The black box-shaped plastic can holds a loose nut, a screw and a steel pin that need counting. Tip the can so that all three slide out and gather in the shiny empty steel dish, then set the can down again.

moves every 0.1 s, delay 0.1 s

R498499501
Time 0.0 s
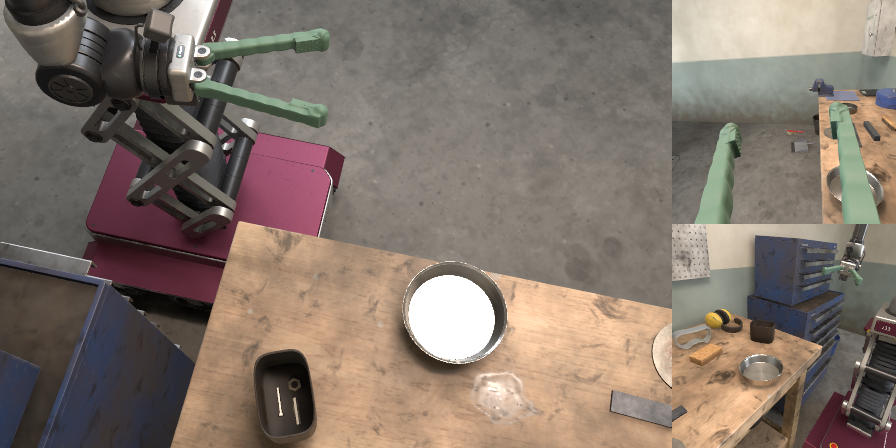C567 R500648357600507499500486401096e419559374

R498505490501502501500
R498512473502505501500
R497519460503508502500
R496524454504511504500
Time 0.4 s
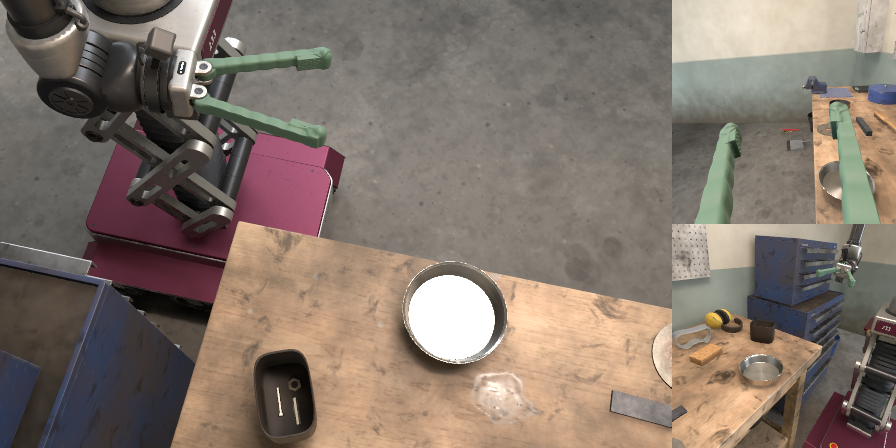C567 R500651349599508494495488401096e420561371

R493528453505513504500
R491529454505515505500
R489529454506517505500
R488530457507517506500
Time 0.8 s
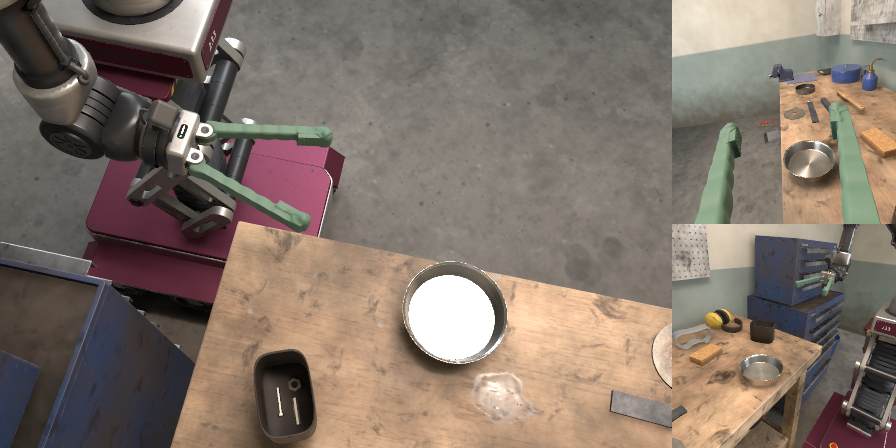C567 R498664329596516476477495403096e420568362

R487529463507517506500
R487527466506518506500e516511489
R486526469506518506500
R487524473506518506500
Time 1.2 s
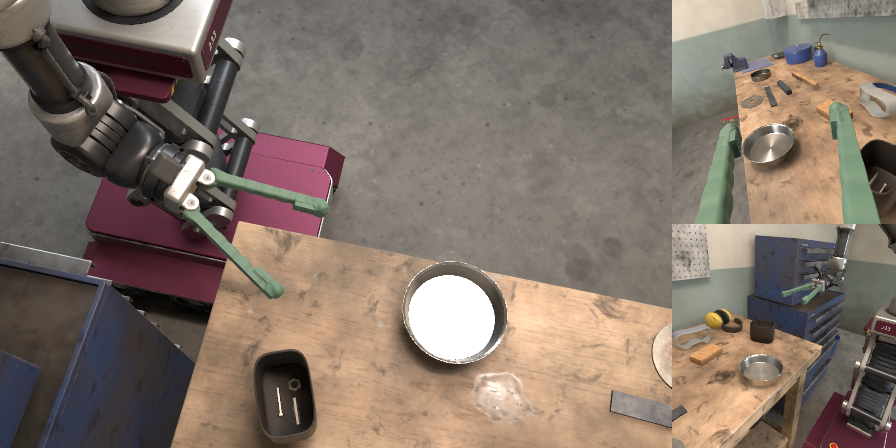C567 R493676313586527456454502411096e422573357

R488523477507518506500
R488521480507518506500
R488519482506517505500
R489518483506517505500
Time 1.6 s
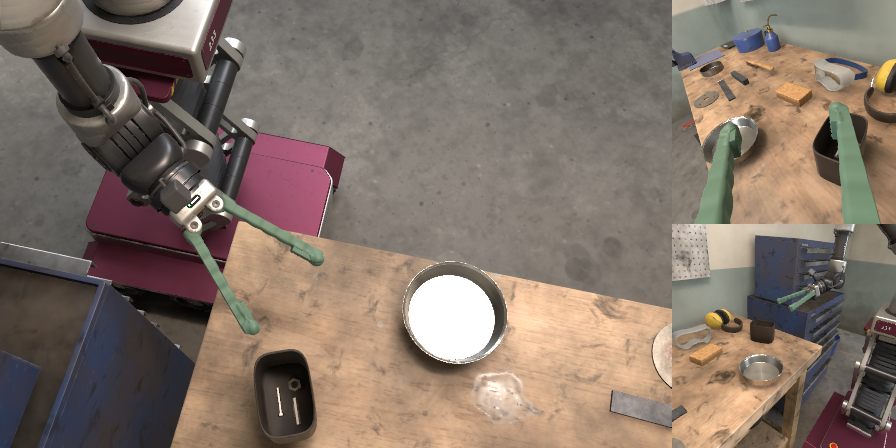C567 R488686303569539439432506427096e427575355

R492515487506514505500
R495510493504510504500
R495506496502507503500e531502505
R495505496502506502500e542503509
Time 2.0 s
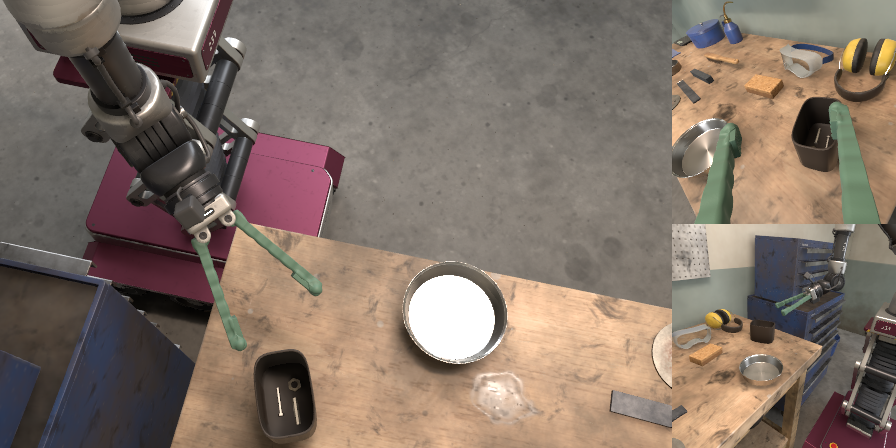C567 R486692299555547431420506441096e434575355

R496507496503506502500e560505516
R497506496502506502500e574508524
R497505496502507502500e583514531
R497503496502507502500e583519537
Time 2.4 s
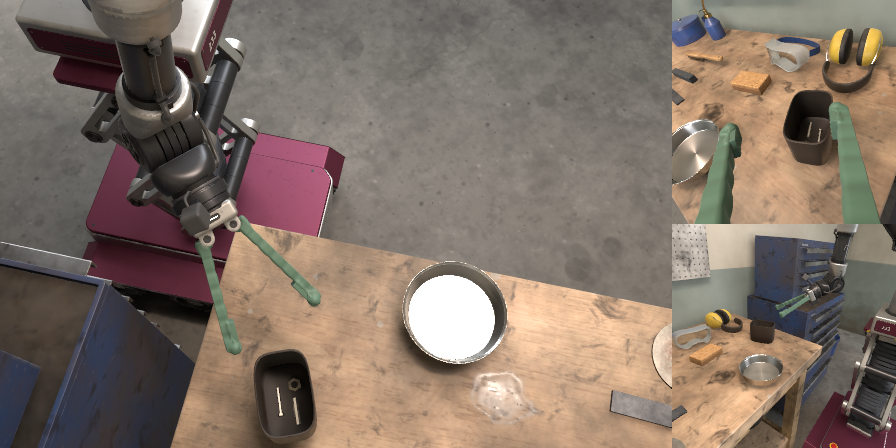C567 R485696297547551428415506448096e453576361

R498502495502507502500e577523539
R498503496501507503500e567526537
R497504496501507503500e557527535
R496507496503509503500e558533541
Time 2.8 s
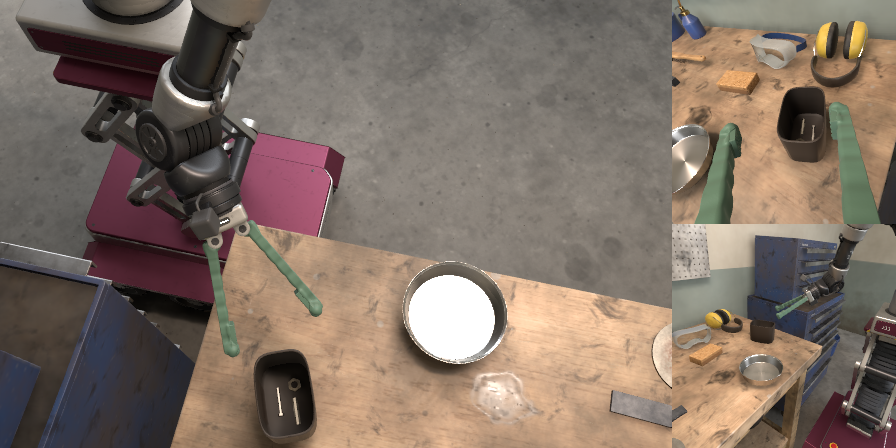C567 R484697296538555426410505457096e480583374

R496510495505513504500e556536546
R498509495505515505500e544528544
R497507496504514505500e529518534
R496505498503510503500e518512523
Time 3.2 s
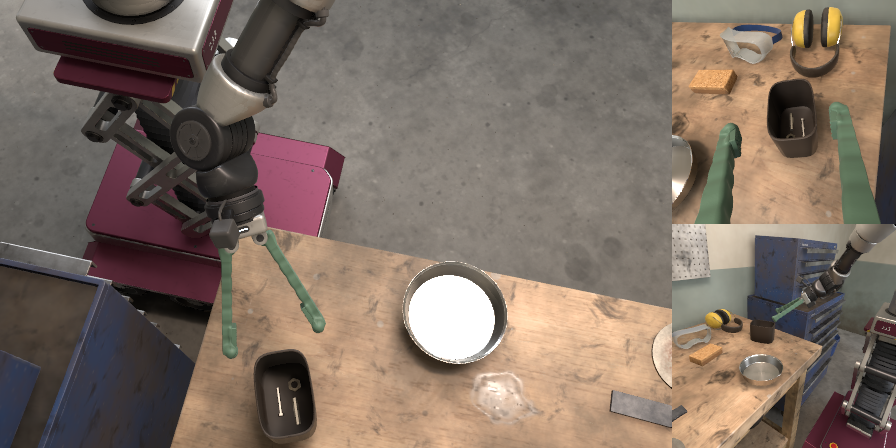C567 R483701294521563425404502474096e499594388

hold
hold
hold
hold
hold
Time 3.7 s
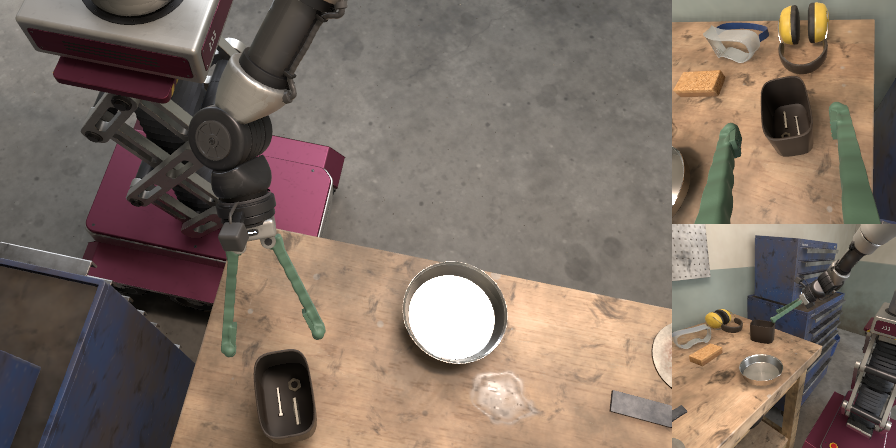C567 R483702293516564425402500480096e502595392

R496500500
hold
hold
hold
R501507492500501500500e512519504
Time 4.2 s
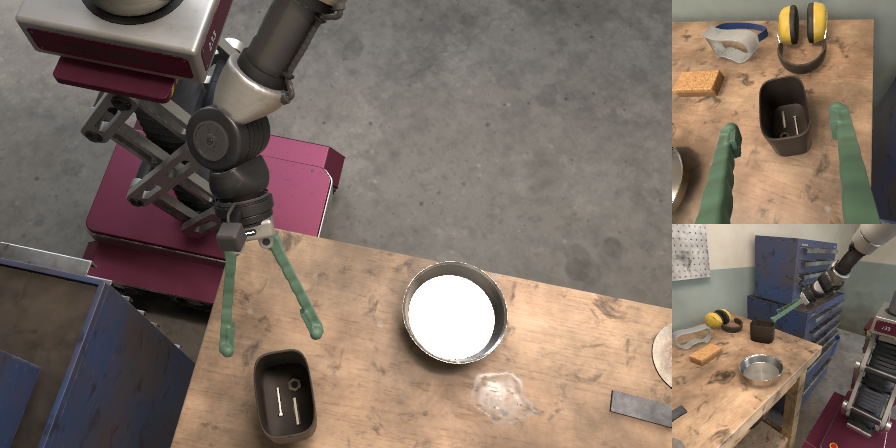C567 R482702293516564425402500480096e502595392

R503515484500502500500e518533501
R504523481e522545501
R503526482e522551501
R502526485e520551503
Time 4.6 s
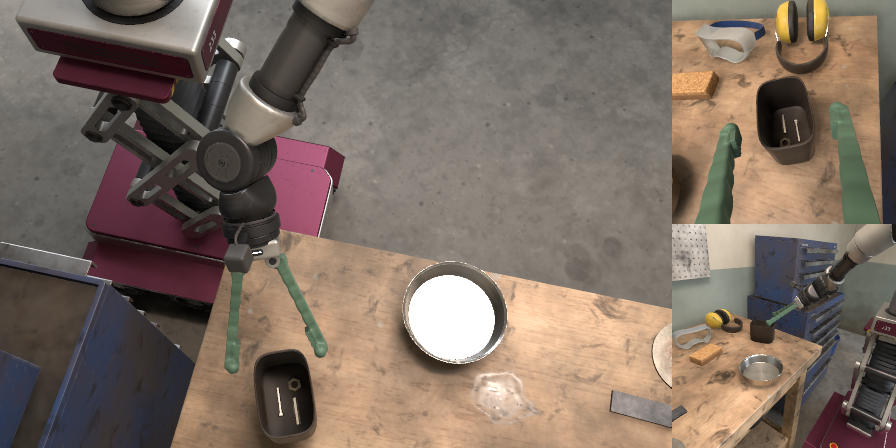C567 R483708288514564425402500482096e506605390

R501523487e516545504
R501519490e511538503
R500513493e507527503
R499507497e504515503
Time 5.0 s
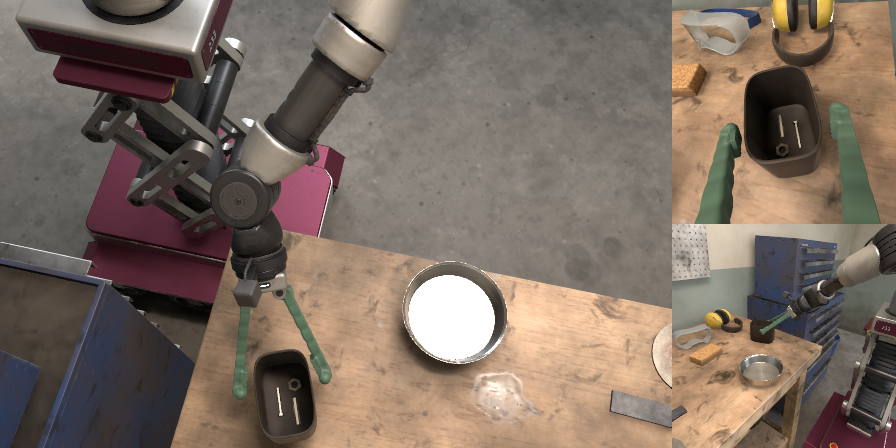C567 R484719282514564425402500482096e512623389

Re503507504
hold
R499499500500500500475
hold
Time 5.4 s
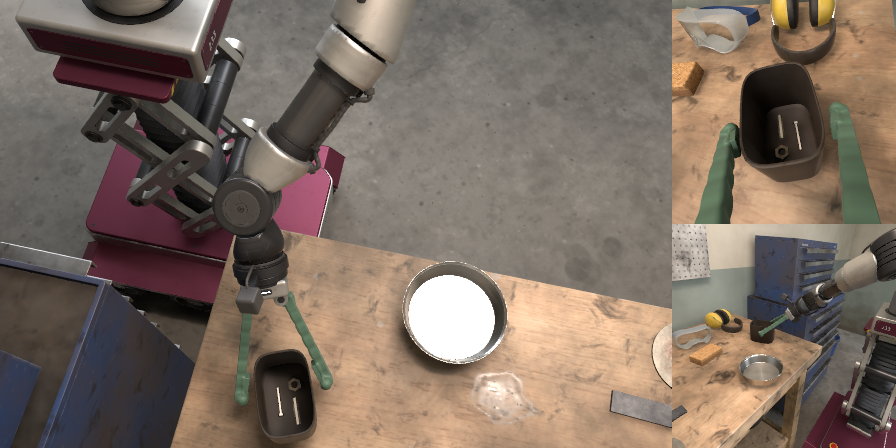C567 R485720281514564425402500482096e512626388

hold
hold
hold
hold
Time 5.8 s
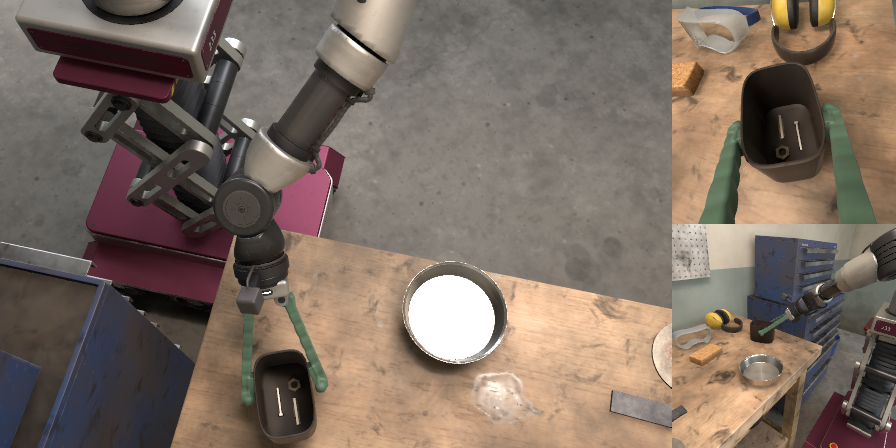C567 R485720281514564424402500482080e512626388

R498485501
R500471502501501499500
R509467508506502495500
R520471515511503492500
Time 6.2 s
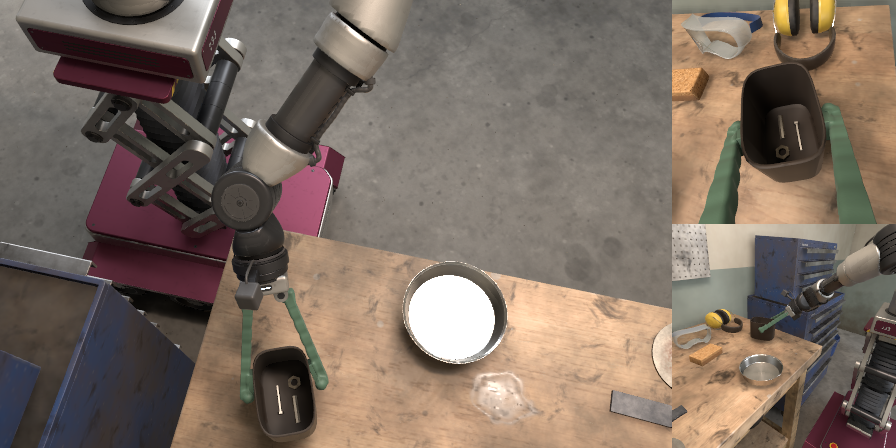C567 R485715281514564425402501482080e511620389

R528477521514504490500
R533482524514504489500
R537487526514504488500
R539491526514504488500
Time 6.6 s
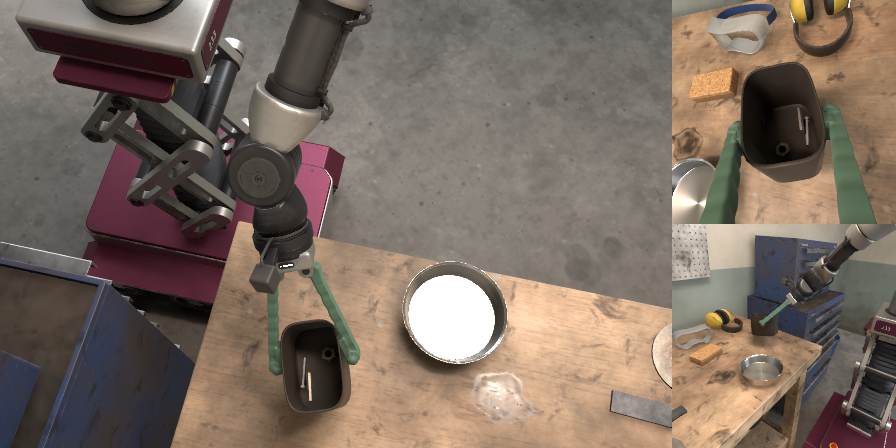C567 R497704289520574436402517490080e499592390

R542493527513503488500
R543495529513503488500
R544496530513504487500
R543497528513504487500
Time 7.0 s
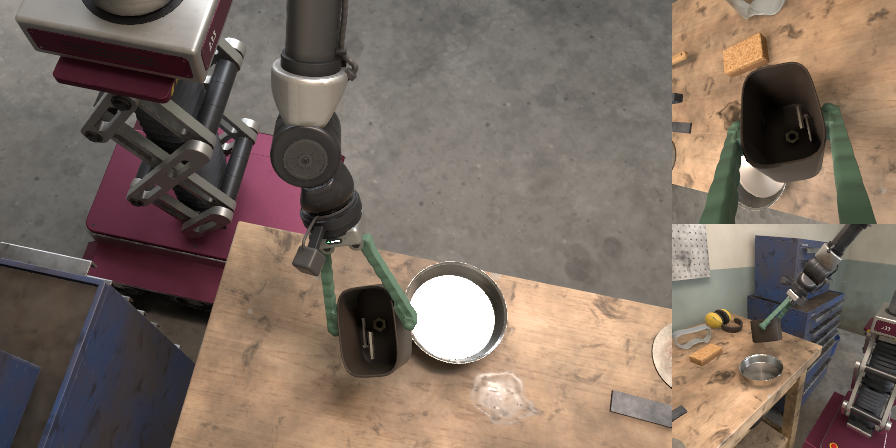C567 R516701301530581449406535501080e486577388

R542499527513503487500
R540500527512503487500
R539500525512503486500
R536501523512503486500
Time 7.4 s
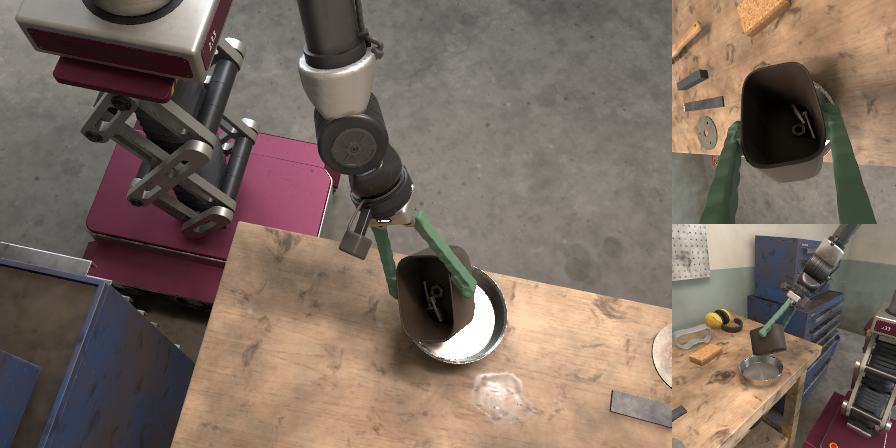C567 R536700312543582462415551514080e477574382

R532502519512503486500
R527503516511504486500e508521482
R521503513510503487500e510521484
R515503510508502489500
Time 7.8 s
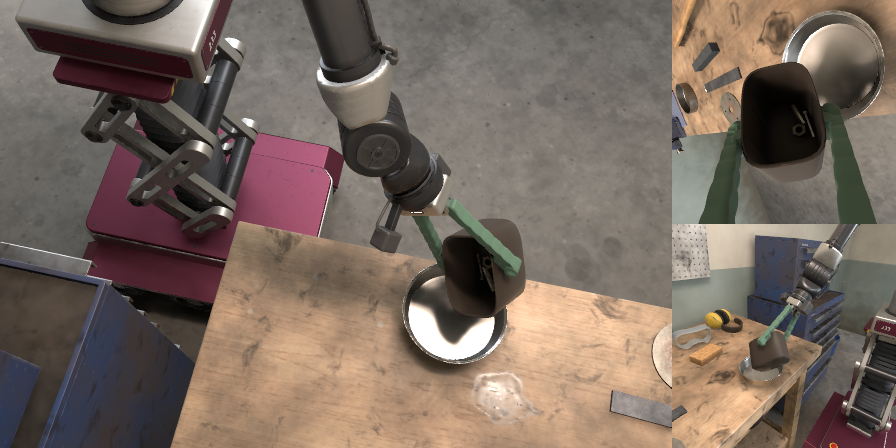C567 R551701320557577472428563529080e475576376

R507501504505502493500
hold
hold
hold
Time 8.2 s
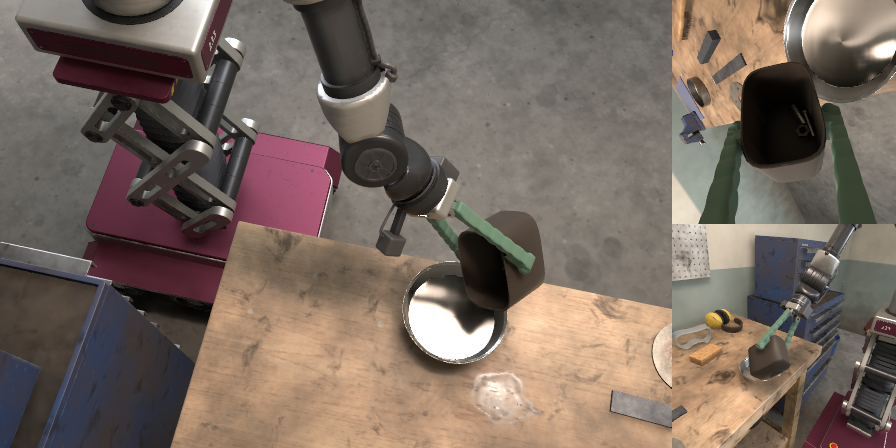C567 R556702322565573477436568536080e475579373

hold
R498500502
hold
hold
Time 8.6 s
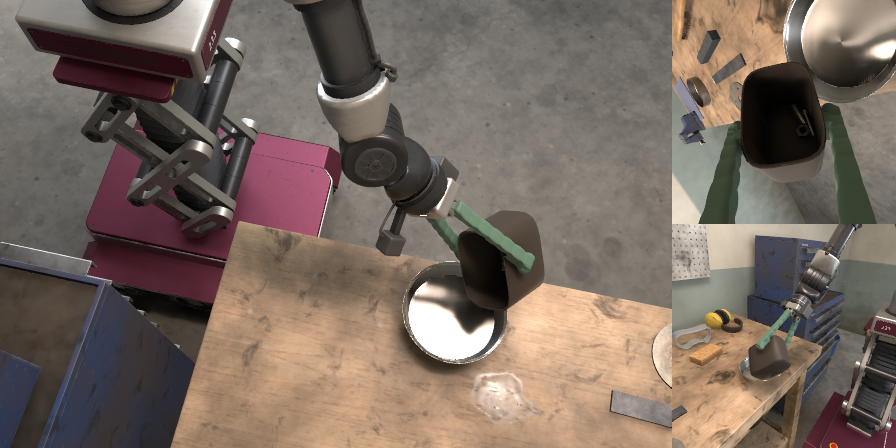C567 R555702322564573477436568536080e476579373

hold
R501501501503501496500
R504502502507502491500
R502504501509503487500
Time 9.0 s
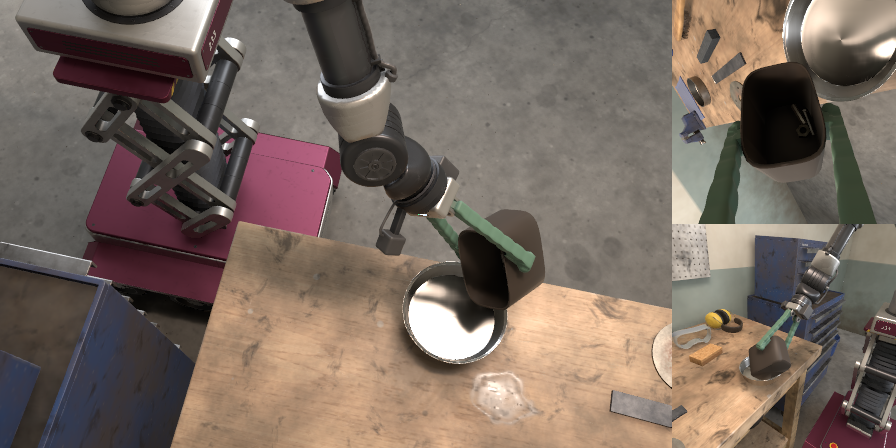C567 R556702323566572477438569538080e475579373

R498505498509503485500
R495505497509503485500
R493505496510504485500
R493504496510504485500
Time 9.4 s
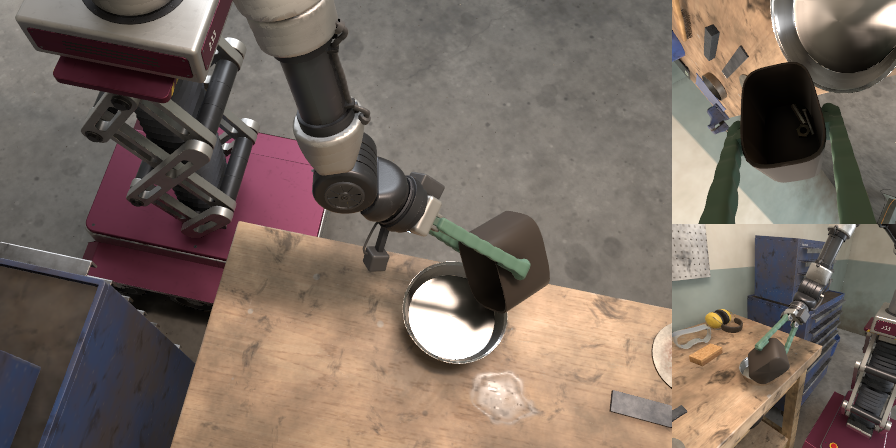C567 R556704322578560482455574550080e472586363

R492503495509504485500
R492502496508503485500
R492502496508503486500
R492501496507503487500
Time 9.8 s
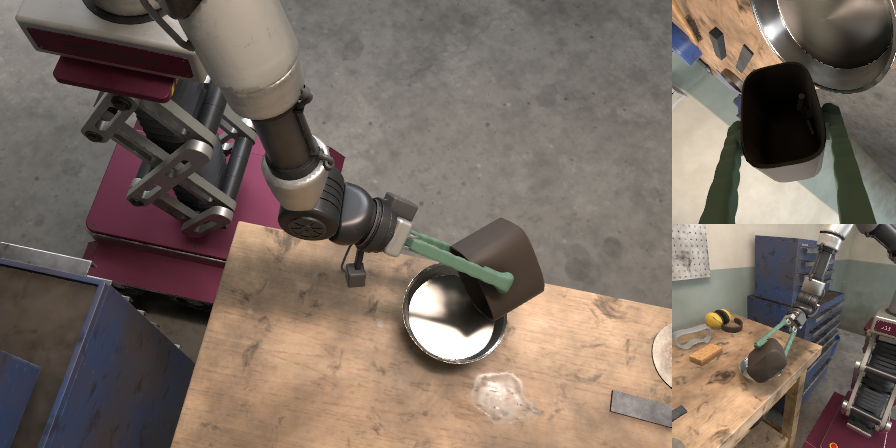C567 R554706320589544484475574563080e466595352

R493501497506503488500
R493500497505503489500
R493500497505503490500
R493499497505502490500
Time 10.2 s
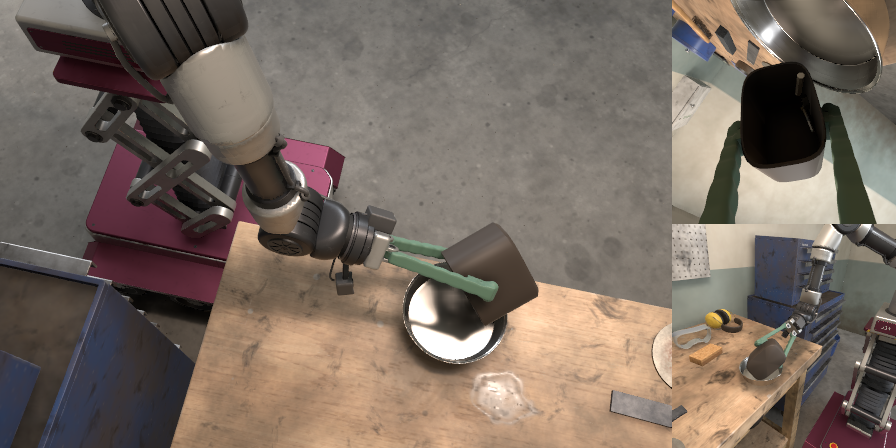C567 R551707318594529483491570570080e461605344

R493499498504502489500
R493499498504502489500
R493497498505503489500
R493496498505503490500
